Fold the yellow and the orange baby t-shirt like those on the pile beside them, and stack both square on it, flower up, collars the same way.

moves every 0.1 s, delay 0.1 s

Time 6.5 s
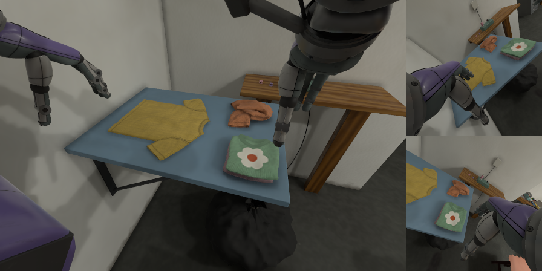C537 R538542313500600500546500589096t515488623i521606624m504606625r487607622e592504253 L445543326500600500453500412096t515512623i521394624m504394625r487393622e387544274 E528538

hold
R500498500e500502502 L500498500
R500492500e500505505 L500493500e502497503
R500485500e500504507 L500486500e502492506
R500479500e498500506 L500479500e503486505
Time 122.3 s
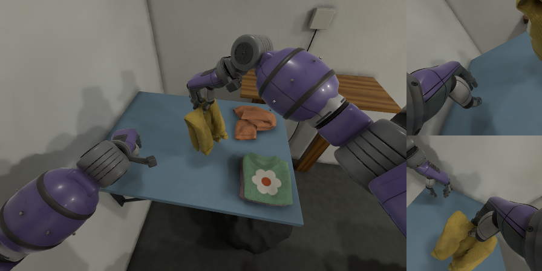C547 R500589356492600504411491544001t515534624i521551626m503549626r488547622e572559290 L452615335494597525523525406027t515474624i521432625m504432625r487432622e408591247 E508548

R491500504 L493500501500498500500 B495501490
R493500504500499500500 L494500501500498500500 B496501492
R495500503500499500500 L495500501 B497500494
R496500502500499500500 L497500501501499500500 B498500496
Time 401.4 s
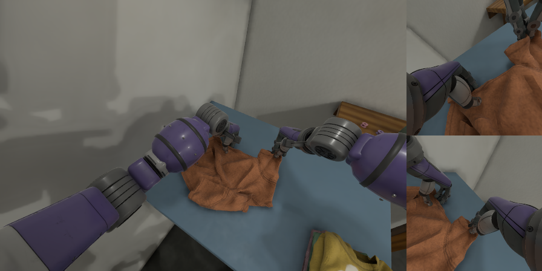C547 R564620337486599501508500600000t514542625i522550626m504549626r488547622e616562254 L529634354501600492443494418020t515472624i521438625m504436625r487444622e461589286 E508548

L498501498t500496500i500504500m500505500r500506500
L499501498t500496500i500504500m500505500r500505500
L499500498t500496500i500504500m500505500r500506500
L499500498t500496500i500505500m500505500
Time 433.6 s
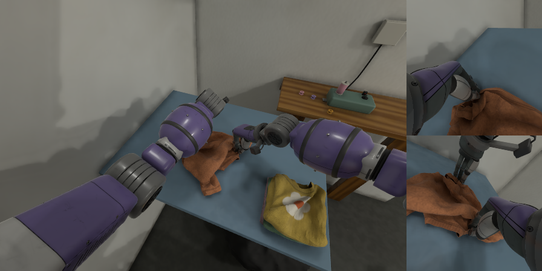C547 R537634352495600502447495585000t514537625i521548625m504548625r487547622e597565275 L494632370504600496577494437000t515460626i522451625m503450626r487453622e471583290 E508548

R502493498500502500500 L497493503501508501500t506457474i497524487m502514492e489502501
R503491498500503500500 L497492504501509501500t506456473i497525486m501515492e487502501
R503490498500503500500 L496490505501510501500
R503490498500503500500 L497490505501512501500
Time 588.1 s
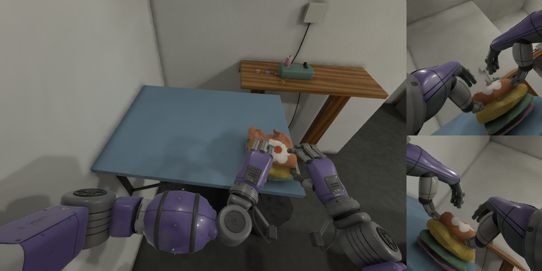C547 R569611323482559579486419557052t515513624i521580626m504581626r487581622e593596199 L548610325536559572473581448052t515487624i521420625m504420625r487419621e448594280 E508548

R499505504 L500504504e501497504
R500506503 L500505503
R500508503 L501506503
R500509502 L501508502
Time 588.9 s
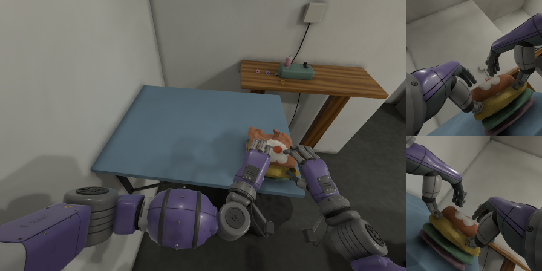C547 R569616325482558579486419557052t515513624i521580626m504581626r487581622e590599202 L548614328536559572473581448052t515487624i521420625m504420625r487419621e450593280 E508548

R501502508 L501501508
R501501508 L500501508
R501501507 L501500507
R501500506 L501500506
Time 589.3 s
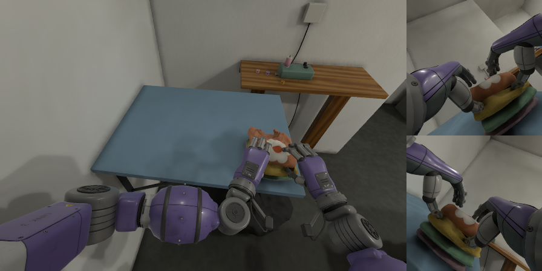C547 R569617329482559579486419557052t515514624i521580626m504581626r487581622e590599205 L549615332536559572473581448052t515487624i521420625m504420625r487419621e450593281 E508548

R501500506t499499500 L501500506
R501501506 L500500505
R501501505 L500500504
R501500504 L501500504t499500500
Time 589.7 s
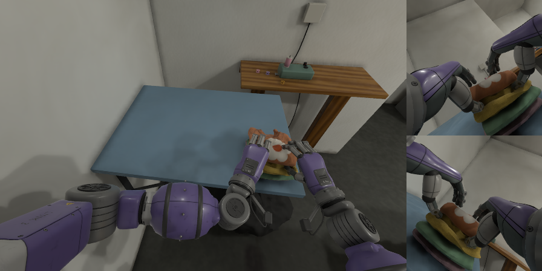C547 R569617331482559579486419557052t515513624i521580626m504581626r487581622e591599207 L549615334536559572473581448052t515487624i521420625m504420625r487419621e450592282 E508548

hold
hold
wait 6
Lt499501501
hold
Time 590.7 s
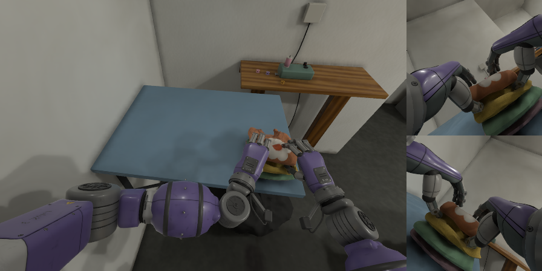C547 R570617332482559579486419557052t515513624i521580626m504581626r487581622e591599208 L549615334536559572473581448052t515487625i521420625m504420625r487419621e451592282 E508548

hold
Rt498499500
hold
Lt500500499
hold
hold
hold
hold
hold
Rt499499500
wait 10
Rt500499500
hold
hold
Rt499500500
hold
hold
hold
hold
hold
hold
hold
Lt499501501
hold
hold
R500501499503500499500t500503500i500496500m500496500r500496500 L499501499503500500500t500496500i500504500m500504500r500504500
R499501498505500499500t500505500i500495500m500494500r500495500 L499502497505500500500t500496499i500505500m500505500r500505500
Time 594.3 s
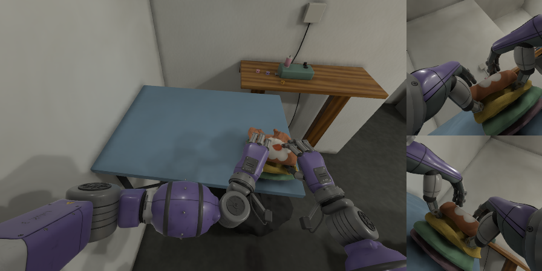C547 R570616332482558580486418556051t515514624i521580626m504580626r488581622e590600207 L549615334536558573473582449051t515487625i521420625m504420625r487420622e451592282 E508548

R499502497506500499500i500495500r500495500e476512496 L499502497506500500500t500496499i500505500m500505500r500505500
R500502497506500499500t500504500i500494500m500494500r500494500 L500501497506500499500t500495499i500505500m500505500r500505500
R499503497506500499500t500504500i500494500m500494500r500494500 L500502497506500499500i500504500m500505500r500505500
R499502497506500500500t500504500i500494500m500494500r500494500 L500502497506500499500t500496500i500504500m500505500r500505500
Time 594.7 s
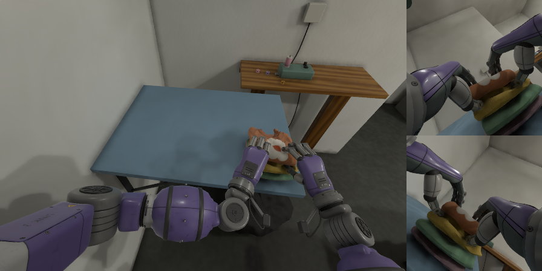C547 R569617330483551584485414549037t515519624i521572626m504572626r488573622e581604206 L549615333537551578474586456038t515481624i521427625m504427625r487426622e451594280 E508548

R499503497505500500500t500504500i500494500m500494500r500494500 L500503497505500499500t500497500i500504500m500505500r500505500
R500502498504500500500t500504500i500494500m500494500r500494500 L500502497504500500500t500497500i500504500m500505500r500505500
R500502499t500504500i500494500m500494500r500494500 L500502499503500500500t499496500i500504500m500505500r500505500
R500502499t500505500i500494500m500494500r500494500 L500502500i500504500m500505500r500505500
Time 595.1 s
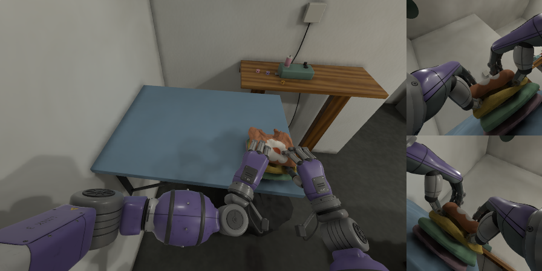C547 R569617330483546587485411544026t515524625i521565626m504565626r488566622e576606206 L549616332537546581474589461029t515477624i521432625m504433626r487433622e452594279 E508548

R500502499t500505500i500493500m500494500r500494499 L500502499t500496500i500504500m500506500r500505500
R500502499t500505500i500493500m500494500r500494499 L500502499t500496500i500504500m500506500r500505500
R500502499t500505500i500493500m500494500r500494500 L500502499t500496500i500505500m500506499r500505500e500498502
R500502499t500506499i500492499m500493499 L499502499t500496500i500505500m500506499r500505500
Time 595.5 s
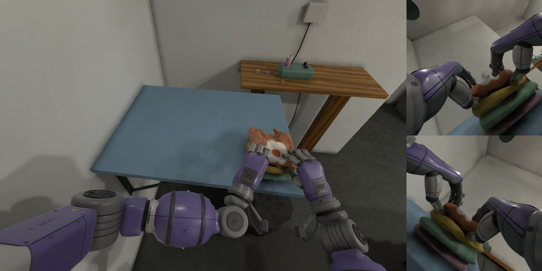C547 R569618329483546587485411544014t515529625i521558626m504558626r487558621e575606206 L549616332537546581474589462019t515473624i521437625m504440626r487439622e452594279 E508548

R500502499t500506500i500492499m500493499r500495500 Lt500496500i500505500m500506500r500505500
R500502499t500506499i500492498m500493499r500494500 L500502499t500495500i500505500r500505500
R500502499t500507499i500492498m500494499r500494500 L500502499t500495500i500505500m500505500r500505500
R500502499t500503499i500494498m500493499r500494500 L500502499t500495500i500506500m500506499r500505500
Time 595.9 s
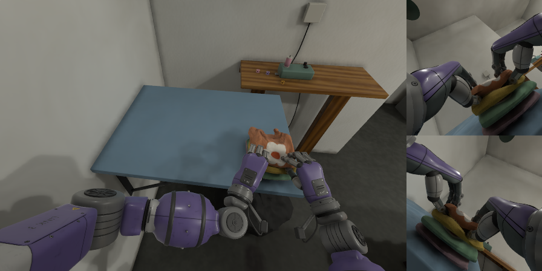C547 R569619329483546587485411544008t515530625i522554626m503553626r487552622e575606205 L549617331537546581474589462011t515469625i521442626m504445626r487445622e452594279 E508548

Rt500513496i499492497m501496497r500495499 Lt500494500i500506500m500507499r500505500
Rt502530489i497482493m501491495 L500501500t499493499i500507499m500507499r500505500
Rt505544478i497474487m502487492 Lt499496499i500508499m500507499r500505500
Rt506546475i495472485m501485491 Li500508498
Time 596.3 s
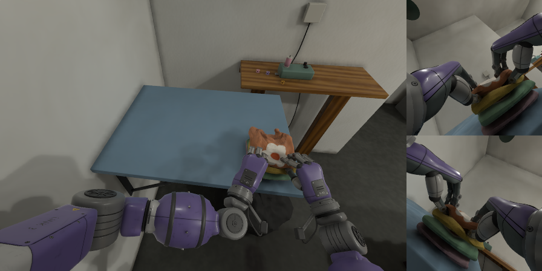C547 R569619329483546587485411544005t516532625i524552626m502552626r487548622e574606205 L549617331537546581474589462007t515469626i522446626m504448627r487451622e452595279 E508548

Rt505547474i494472485 Lt501478493i498512495m501508495
Rt506546475m503485492 Lt504461484i497519491m502512493
Lt506451473i497526485m502515490
Ri497470484
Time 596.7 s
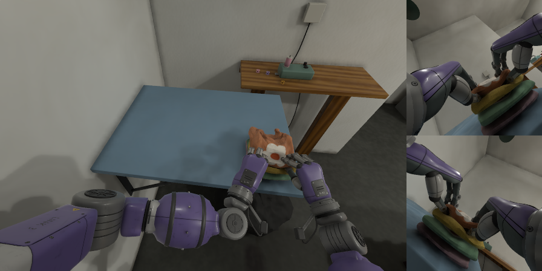C547 R569619329483546587485411544004t516534625i521554627m506552627r487548621e574606205 L549617331537546581474589462004t516467625i522448626m508448627r487453622e452595279 E508548

Rm499483491 Li496526486
Rt505545475i496469484 Lt506454474i497527485m501518490
Lt506454474i497528485
hold
Lt506453474
R500501499t505546474 L500500499
R499501498 L500500498i497529485
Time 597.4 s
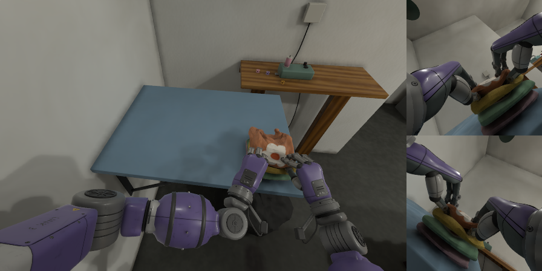C547 R569619329483546587485411544004t516533625i522553626m506552627r487548621e574606205 L549617331537546581474589462003t515466625i521447626m504448627r487453622e452595279 E508548

R499500496 L499500497
R499500495 L499500496
R500500495 L499500495
R500500494 L499500495
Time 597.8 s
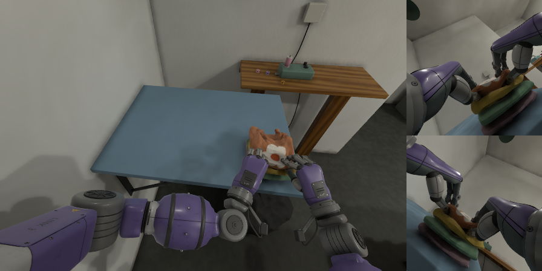C547 R569619327483546587485411544004t516533625i522553626m506552627r487548621e574606204 L549617330537546581474589462003t515466625i521447626m504448627r487453622e452595279 E508548

R500500494m500483490 L499500495
R499500494 L499500494
R499500494 L499500494
R499499494 L499500494
